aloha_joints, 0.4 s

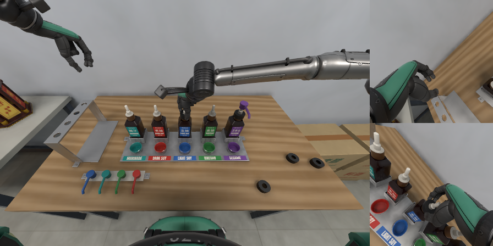R joints 112 31 -108 111 63 -61 74, 493 -1 178, 0 0 -100, 96 28 0, 33, tips 15 24 124, 24 71 125, 6 73 124, -10 43 56, -22 42 51. L joints 121 66 -100 84 95 -68 7, 582 366 332, 0 0 -100, -98 21 0, 28, tips 15 -25 125, 23 -69 126, 6 -68 125, -10 -40 66, -22 -39 60. Torso joints 264. Base. Head 0 41. Camera 128 0 517, 68 0 -73, 0 -100 0
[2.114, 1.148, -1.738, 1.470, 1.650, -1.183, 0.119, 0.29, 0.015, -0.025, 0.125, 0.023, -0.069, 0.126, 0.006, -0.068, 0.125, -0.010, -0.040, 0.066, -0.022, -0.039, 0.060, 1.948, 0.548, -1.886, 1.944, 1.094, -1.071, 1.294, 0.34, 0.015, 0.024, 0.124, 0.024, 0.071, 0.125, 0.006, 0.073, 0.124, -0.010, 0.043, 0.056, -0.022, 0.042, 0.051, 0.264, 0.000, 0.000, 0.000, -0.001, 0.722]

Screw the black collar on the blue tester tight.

[2.109, 1.148, -1.741, 1.471, 1.648, -1.177, 0.120, 0.29, 0.015, -0.025, 0.125, 0.023, -0.068, 0.126, 0.006, -0.068, 0.125, -0.010, -0.040, 0.066, -0.022, -0.039, 0.060, 1.901, 0.258, -1.838, 1.733, 1.184, -1.632, 2.073, 0.19, 0.018, 0.057, 0.111, 0.022, 0.054, 0.120, 0.006, 0.055, 0.118, -0.010, 0.043, 0.056, -0.021, 0.042, 0.051, 0.266, 0.000, 0.000, 0.000, -0.001, 0.722]
